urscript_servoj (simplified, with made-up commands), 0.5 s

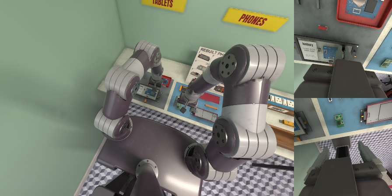R joints -19 22 24 121 0 13 19, 338 -91 165, 0 0 -100, 0 -100 0, 94. L joints -8 44 39 75 0 22 7, 467 135 52, 0 0 -100, -1 -100 0, 9. Torso joints 810. Camera 1 23 842, 41 16 -90, 36 -93 0
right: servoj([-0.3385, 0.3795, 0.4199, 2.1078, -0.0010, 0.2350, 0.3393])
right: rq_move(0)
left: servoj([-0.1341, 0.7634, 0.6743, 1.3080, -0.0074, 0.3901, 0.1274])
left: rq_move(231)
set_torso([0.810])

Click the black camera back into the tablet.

right: servoj([-0.3390, 0.3787, 0.4204, 2.1090, -0.0016, 0.2338, 0.3404])
left: servoj([-0.1329, 0.7688, 0.6768, 1.3053, -0.0072, 0.3835, 0.1260])
left: rq_move(255)
